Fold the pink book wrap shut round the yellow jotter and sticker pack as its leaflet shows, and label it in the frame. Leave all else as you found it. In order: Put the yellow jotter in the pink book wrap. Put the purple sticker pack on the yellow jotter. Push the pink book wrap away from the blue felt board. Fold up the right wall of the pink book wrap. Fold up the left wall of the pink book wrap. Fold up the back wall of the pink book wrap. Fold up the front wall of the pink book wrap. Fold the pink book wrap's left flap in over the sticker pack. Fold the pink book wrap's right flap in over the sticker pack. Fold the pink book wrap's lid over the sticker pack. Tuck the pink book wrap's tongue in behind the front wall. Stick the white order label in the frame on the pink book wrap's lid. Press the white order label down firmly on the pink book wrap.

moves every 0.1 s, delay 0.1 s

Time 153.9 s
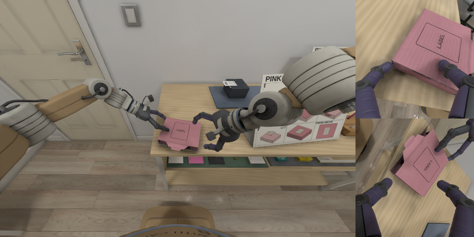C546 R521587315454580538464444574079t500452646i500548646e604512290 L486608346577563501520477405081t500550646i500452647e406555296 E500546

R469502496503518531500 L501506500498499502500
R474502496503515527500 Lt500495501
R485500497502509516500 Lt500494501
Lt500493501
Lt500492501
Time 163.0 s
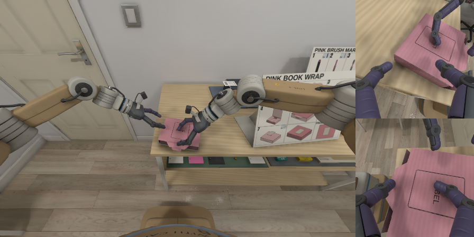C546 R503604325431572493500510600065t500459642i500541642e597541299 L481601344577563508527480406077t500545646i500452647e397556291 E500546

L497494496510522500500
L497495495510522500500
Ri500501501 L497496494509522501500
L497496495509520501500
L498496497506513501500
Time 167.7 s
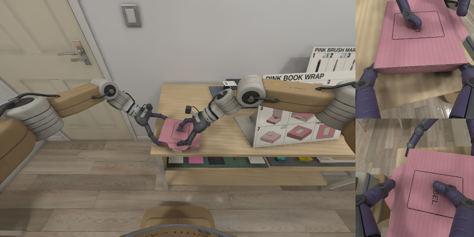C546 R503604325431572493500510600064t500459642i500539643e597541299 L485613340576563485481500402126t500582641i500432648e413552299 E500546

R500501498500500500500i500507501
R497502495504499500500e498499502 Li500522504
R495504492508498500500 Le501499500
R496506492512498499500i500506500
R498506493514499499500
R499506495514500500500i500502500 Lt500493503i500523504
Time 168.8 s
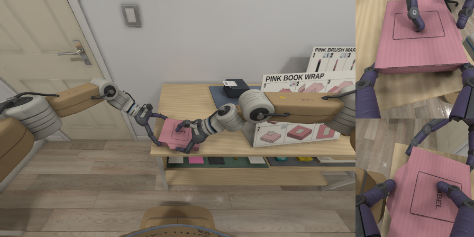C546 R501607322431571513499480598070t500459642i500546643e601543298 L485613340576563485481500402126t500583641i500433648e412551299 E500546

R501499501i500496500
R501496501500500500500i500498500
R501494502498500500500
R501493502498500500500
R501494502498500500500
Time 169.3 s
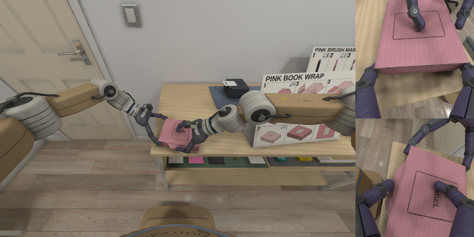C546 R502607323431571516498476597068t500456642i500541643e602543297 L485613340576563485481500402126t500583641i500433648e412551299 E500546

R501495502497500500500t500503500
hold
R500498500499500500500
Rt500503500
hold
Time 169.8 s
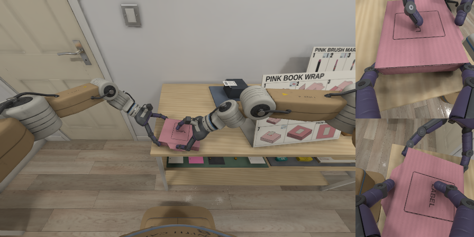C546 R502605324431571514498480598067t500457642i500541643e601542298 L485613340576563485481500402126t500583641i500434648e412552299 E500546

hold
R500500498t500503500
hold
R500500498502500500500
R500500499503500500500t500503499
R500501500503500500500
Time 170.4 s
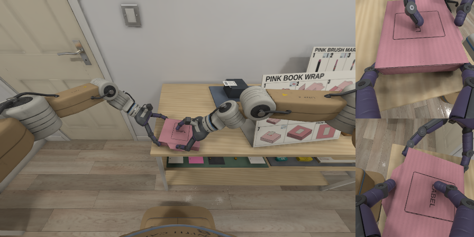C546 R502606324431571515498478598066t500459642i500541643e601542298 L485613340576563485481500402126t500583641i500434648e412552299 E500546

R500502500503500500500t500502499
R501502500503500500500
R501503501
R501503501502500499500
R501504501t500501501
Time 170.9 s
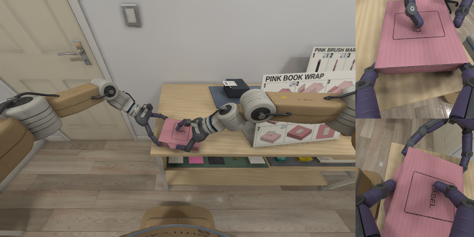C546 R502606324431570517498475597065t500459641i500541643e602543297 L485613340576563485481500402126t500583641i500434648e412552299 E500546

R501504501
R501503501
R500502501502500500500
R500502501
R501503501
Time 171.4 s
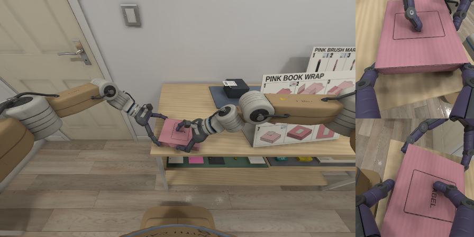C546 R502608325431570518498473596067t500458642i500541643e602544297 L485613340576563485481500402126t500583641i500434648e412552299 E500546

R501503501501501500500t500503500
hold
R501502500t500504500
R500501497501500500500
R500500494e500499500
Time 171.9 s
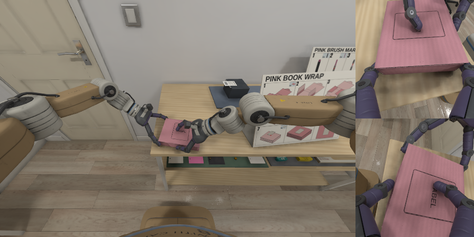C546 R502608325431570519498472596067t500458642i500541643e602545297 L485613340576563485481500402126t500583641i500434648e412552299 E500546

R499499490499500500500e498496501
R498497488497500499500e496496502
hold
R499498496
R500499498t500499500
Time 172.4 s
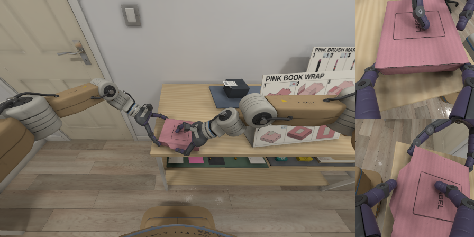C546 R501608321432571518498474596065t500461642i500542643e602544297 L485612340576563485481500402126t500583641i500434648e412552299 E500546

Rt500498500i500498500
hold
Rt500498500
Ri500497499
hold
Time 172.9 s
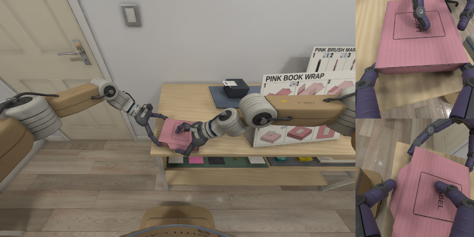C546 R501608321431571518498474596067t500459642i500542643e602544297 L485612340576563485481500402126t500583641i500434649e412552298 E500546

hold
R500497498498500500500
R501496497497500500500
R501493498496500500500
R500492499496500500500
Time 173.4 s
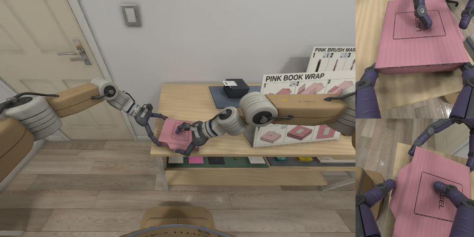C546 R501607320432571516498476597065t500459642i500540642e602543297 L485612340576563485481500402126t500583641i500434649e412552298 E500546

R500494499i500500501
Ri500501501
hold
Ri500501500
Ri500501500
R500498500499500500500
R500497501
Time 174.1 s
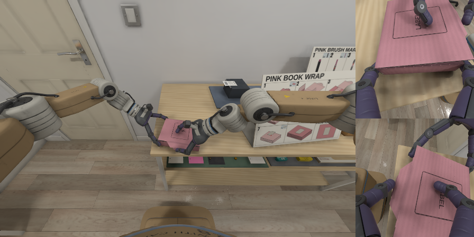C546 R501606320432572514498479598066t500458642i500541643e602542297 L485612340576563485481500402126t500583641i500434649e412552298 E500546

R500497502500500500500
R500499503502500500500
R501500504
R501500504502500500500
R501500504t500502500
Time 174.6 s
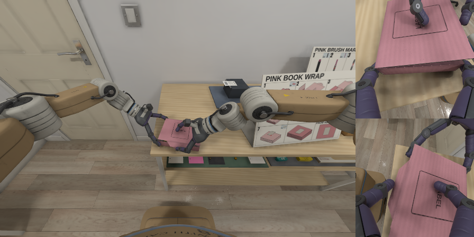C546 R502605322431571514498478598067t500457642i500541643e602542298 L485612340576563485481500402126t500583641i500434649e412552299 E500546

R501500503
R501499502499500500500
hold
R500499501t500503499
hold
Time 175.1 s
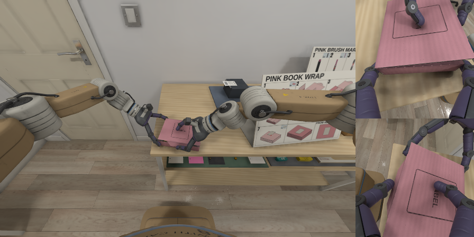C546 R502605324431571514498479598068t500457642i500541643e602542298 L485612340576563485481500402126t500583641i500434649e412552299 E500546

Rt500504499
hold
hold
Rt500504500
R500499500499500500500
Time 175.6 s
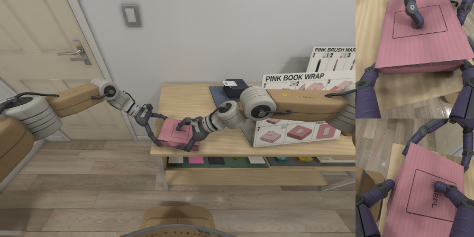C546 R502606324431571514498478598067t500458642i500541643e601542298 L485612340576563485481500402126t500583641i500434649e412552299 E500546

hold
R500499500500500500500
R501500500502500500500
R501501500503500500500
R500501500503500500500
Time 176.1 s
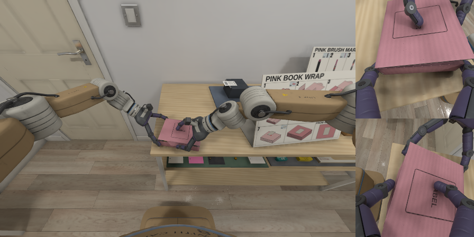C546 R502606324431571515498478597066t500458642i500541643e601542298 L485612340576563485481500402126t500583641i500434649e412552299 E500546

R500501500502500500500
R500501500502500500500
R501501500502500500500
R501502500
R500502501501500500500
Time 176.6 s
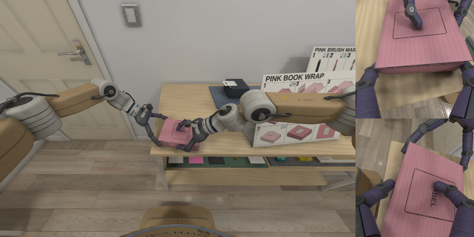C546 R502607324431571518498474597066t500458642i500541643e602543297 L485612340576563485481500402126t500583641i500434649e412552299 E500546

R500502501
R500502501
R501503501501500500500t500504500
hold
R501502501
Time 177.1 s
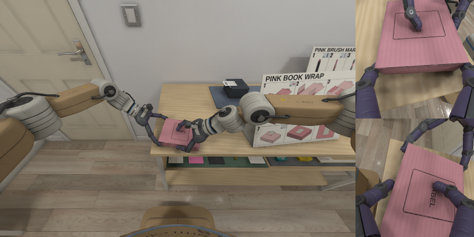C546 R502608325431570519498472596066t500458642i500540642e602544297 L485613340576563485481500402126t500583641i500434649e412552299 E500546

hold
Ri500502501
R500502499500501500500
R500501495501501500500
R499500491i500502501
R498498488497500499500e496495502
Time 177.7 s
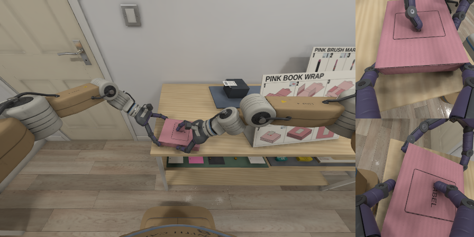C546 R502608324431569520499471596066t500460642i500543643e603545297 L485613340576563485481500402126t500583641i500434649e412552299 E500546

R498497489t500500499
R499498493t500498500i500497500
R500499497499500500500t500497500
hold
Ri500497499
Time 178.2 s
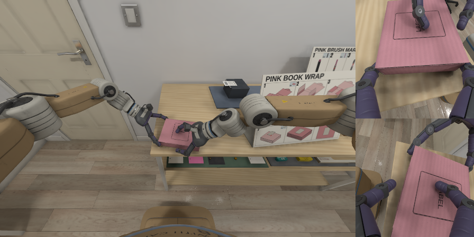C546 R501608321431570518499474597067t500460642i500543643e602544297 L485613340576563485481500402126t500583641i500434649e412552298 E500546

R500492498 Lt500496502i500511503
R500481497501500500500i500496499 Lt500499500i500500501
R506470497i500499500 Lt500502499i500498500
R517466496501500498500 Lt500504498i500496499
R526465496500500497500 L496494497500500500500t500507496i500489495
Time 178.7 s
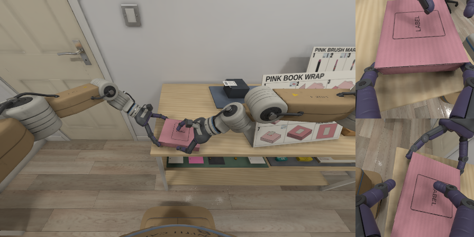C546 R503600320431570519499473596065t500459642i500540642e604540297 L485613340576563485481500402126t500585640i500431648e412552298 E500546

R531465496499501496500e521469485 L487483497500499500500t500513490i500473484
R532466495499501495500 L481473496501498500500t500509493i500475484
R532466495499501495500 L479466494503498501500t500504496i500484489
R526473496 L482459492506499503500t500499500i500495496
R514486498500500498500 L485453491508499505500t500498501
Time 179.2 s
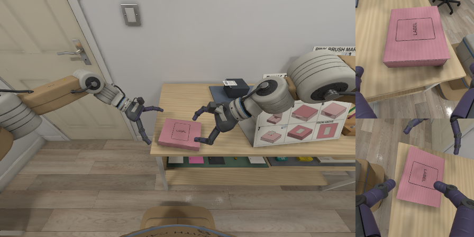C546 R519582318437575520499473596065t500459642i500541642e615525288 L477601338576565489483503401126t500596632i500407634e403548296 E500546

L488449490510499506500e479472490
L488447490511500507500e483466490
L491458492509500506500e490473494
L496481495
hold
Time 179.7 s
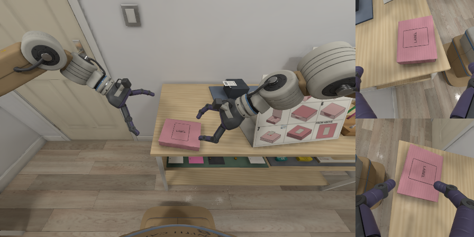C546 R521581319438576520498473596065t500459642i500541642e617523287 L471579335568573502484518403126t500594632i500407634e391535290 E500546

hold
hold
Rt500498501i500502501 L500498498
Rt500490504i500510504
Rt500478505i500521505
Rt500472503i500524504
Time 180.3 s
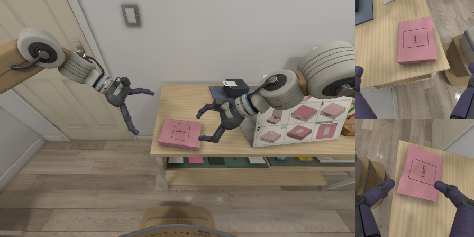C546 R521581318438576520498473596071t500456643i500543644e617523286 L471579335568573502484517403126t500594632i500407634e391534290 E500546

Rt500480501i500524500
hold
Rt500495499
Ri500502500
hold
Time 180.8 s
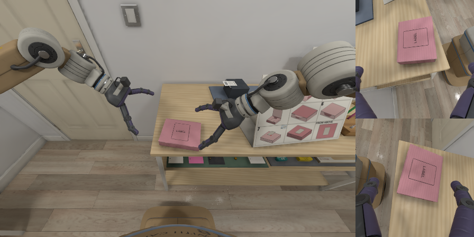C546 R521581318438576520498473596126t500428647i500573646e617523286 L471579335568573502484517403126t500594632i500407634e391534290 E500546

B500502503
B502509514
B504520530
B506531545
B507540559
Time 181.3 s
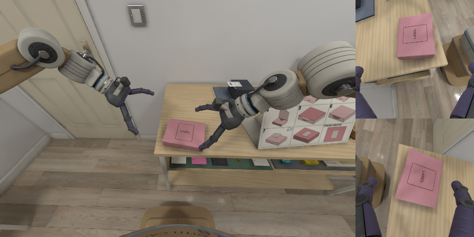C546 R521581319437575520498473596126t500426646i500574647e615523287 L471579335568573502483517403126t500594632i500407634e389535290 E500546

B508546567
B508548569
R501498498 B508546566
B507541561
B505532548
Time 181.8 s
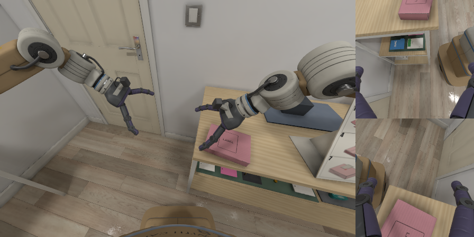C546 R521581318438576520498473596126t500426646i500574647e617523286 L471579334568573502484517403126t500594632i500407634e391534289 E500546

B504521531
B502509513
hold
hold
hold
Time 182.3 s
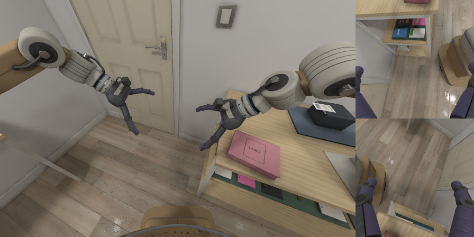C546 R522581318438576520498473596126t500426646i500574647e618523286 L472579334568573501483517403126t500594632i500407634e392534290 E500546

hold
hold
hold
R504498500501501500500t500501500i500499500
R519496508507506502500t500513500i500488500
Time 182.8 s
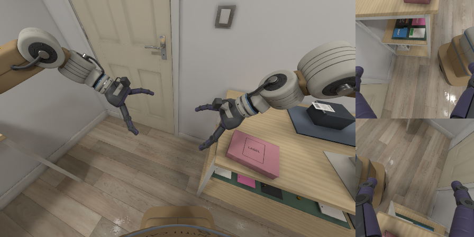C546 R521581319438576520498473596126t500426646i500574647e617523286 L471579335568573502484517403126t500594632i500407634e391534290 E500546

R537494517513512504500
R547493520516515504500t500511500i500489500
R549493521517516503500t500507500i500490499
R547493520516516501500t500505500i500489500
R548494520515517499500t500505500i500489500
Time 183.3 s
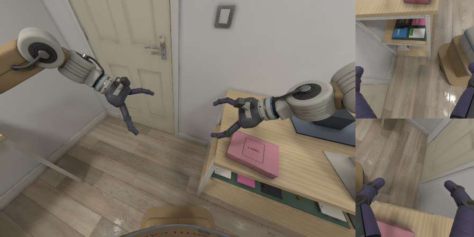C546 R539579328441566547518454587103t500440646i500560647e631529273 L471579335568573502484517403126t500594632i500407634e391535290 E500546

R548494519514518498500t500506500i500488500
R547495518513518496500t500507500i500489500
R548496518513518495500t500508500i500489500e510506479
R547497517512519494500t500508500i500488500
R548497516512520493500t500508500i500488500
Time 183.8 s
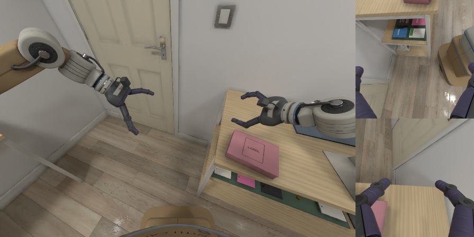C546 R564576339462552577539434564077t500450646i500543647e640535258 L471579335568573502484517403126t500594632i500407634e391535290 E500546

R549498515510520491500t500508500i500488500
R549498514509520490500t500508500i500488500
R548498514509520490500t500511500i500488500
R549499513508521489500t500512500i500494500
R550499512507521489500t500512500i500495500
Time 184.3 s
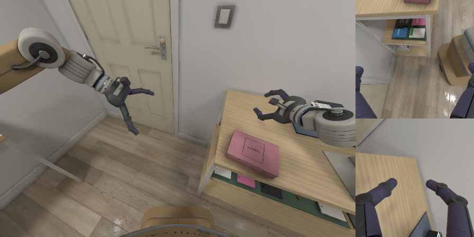C546 R588576347495541591546420539050t500461646i500528647e641538253 L471579335568573502484517403126t500594632i500407634e391535290 E500546

R550500511506521488500t500509500i500499500
R550501510505522487500t500508497i500485495e495501514
R548501510504522487500t500505500i500499500
R549500510503523486500t500509498i500487496
R550501508502523486500t500517494i500479490
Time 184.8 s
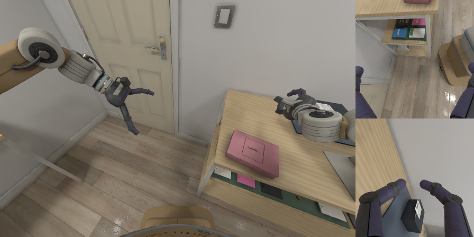C546 R619576354541527587536407512021t500477645i500515645e640540257 L471579335568573502484517403126t500594632i500407634e391534290 E500546

R550502507501523486500t500499501i500505501
R550501507501524486500
R551502507500525485500t500490504
R549502506499525485500
R546502505498523487500
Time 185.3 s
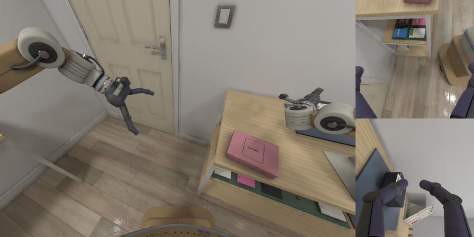C546 R647577358578510562513401500022t500479646i500518646e634543269 L471579335568573502484517403126t500594632i500407634e391534290 E500546

R528501502499515492500
R509499500500506497500
hold
hold
hold
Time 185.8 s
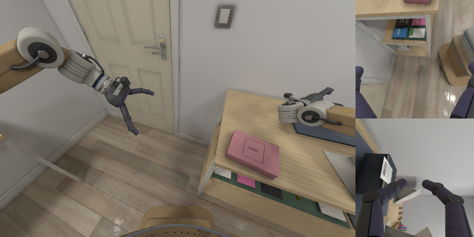C546 R660578358591500543500400500026t500478646i500520646e629547276 L471579335568573502484517403126t500594632i500407634e391534290 E500546

hold
R498498500
R498498500
R498498500
hold
hold
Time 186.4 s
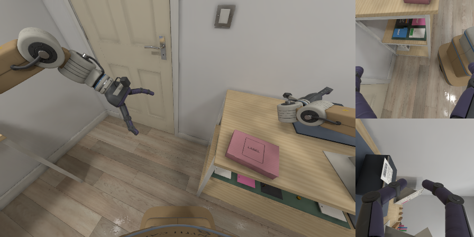C546 R660578359590500543500400500026t500478646i500520646e628547276 L471579335568573502484517403126t500594632i500407634e391534290 E500546

hold
R504510501500500499500
R508522504
R509528505
R508529504
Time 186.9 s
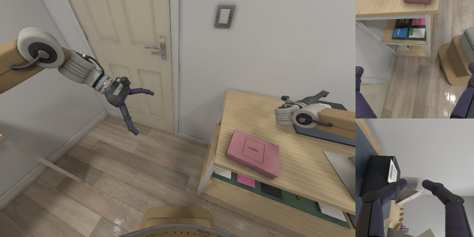C546 R662584361590499543499400500026t500478646i500521646e626549279 L471579335568573502484517403126t500594632i500407634e391534290 E500546

R506528502
R504525501
R502515499
R500504499
hold
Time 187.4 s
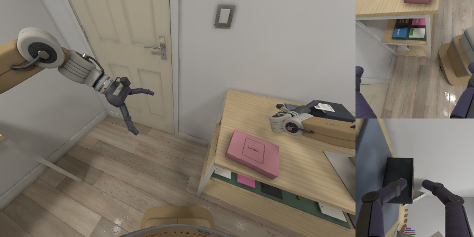C546 R665596362590499543499400500026t500478646i500521646e621556282 L471579335568573502484517403126t500594632i500407634e391534289 E500546

hold
hold
hold
R500497498
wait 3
R505498501
R511498504
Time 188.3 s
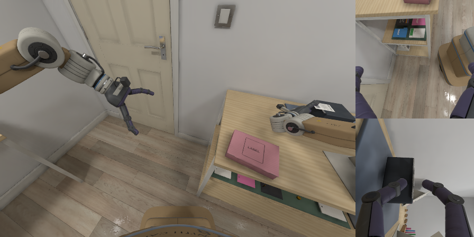C546 R665596362590500543500400500026t500478646i500521646e621556282 L471579335568573502484517403126t500594632i500407634e391534290 E500546

R515498506
R513498506
R508498503
R502498500
hold
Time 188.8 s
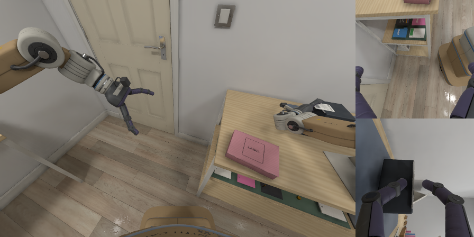C546 R671596365590500543500400500026t500478646i500521646e619557283 L471579335568573502484517403126t500594632i500407634e391534290 E500546

hold
Rt500505500i500496500
hold
Rt500505500i500496500
Rt500505500i500496500
Rt500505500i500496500
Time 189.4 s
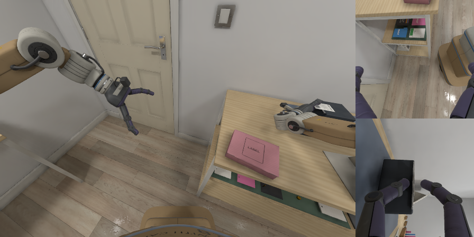C546 R672596365590500543500400500018t500483646i500517646e619557283 L471579335568573502484517403126t500594632i500407634e391534290 E500546

Rt500505500i500496500
Rt500505500i500496500
Rt500505500i500496500
Rt500505500i500496500
Rt500505500i500496500
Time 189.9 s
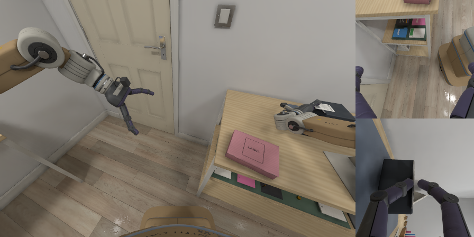C546 R672596365590500543500400500005t500491646i500512646e619557283 L471579335568573502484517403126t500594632i500407634e391534290 E500546

Ri500496500
Ri500495500
Rt500503498i500496498
Rt500507496i500491495
Rt500511494i500486492
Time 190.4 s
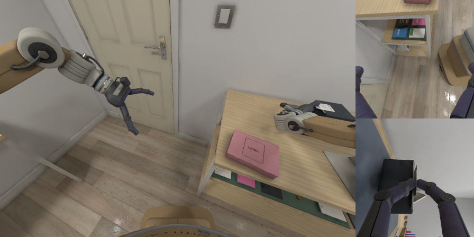C546 R672596365590500543500400500000t500494647i500509647e619557283 L471579335568573502484517403126t500594632i500407634e391534290 E500546

Ri500485493
hold
hold
R498492498
R498486498i500487494
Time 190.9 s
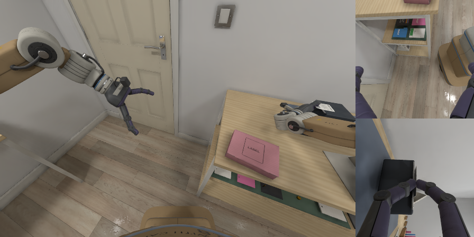C546 R672596365590500543500400500000t500495645i500507646e619557283 L471579334568573502484517403126t500594632i500407634e391534289 E500546

R497477498
R496470498
R492464498500499501500
R485464500500496502500
R470477505499491505500
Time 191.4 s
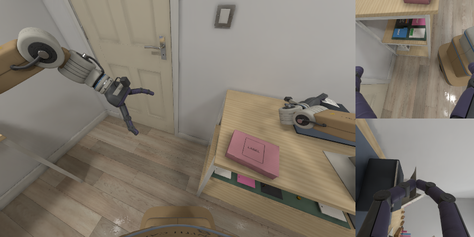C546 R670585365590500543500400500000t500495645i500507646e625550280 L471579335568573501484517403126t500594632i500407634e391534290 E500546

R457492510498486508500e505490495
R450501512498484510500
R449503512498483510500
R447503510497483510500
R447502509497483510500
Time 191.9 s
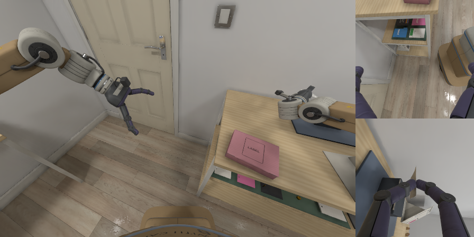C546 R649581370577514563514401505000t500495645i500507646e629545276 L471579335568573501484517403126t500594632i500407634e391534290 E500546

R446501507498483509500e499501501
R447501505498483509500e498502501
R446499503497483509500e498503502
R446499501497483509500
R447498500497484508500
